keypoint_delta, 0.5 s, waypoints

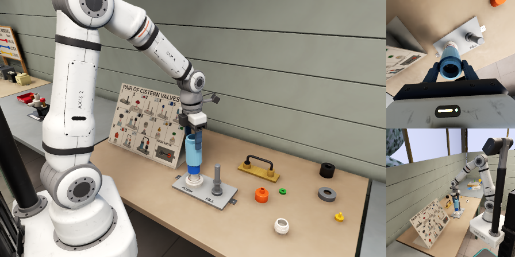R -13 483 787, 0 100 0, 50 0 -87, 57. Base. Camera 679, -1 48 88, 100 3 0

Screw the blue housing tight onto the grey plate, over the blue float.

R500560500502500496498500504 B499500500
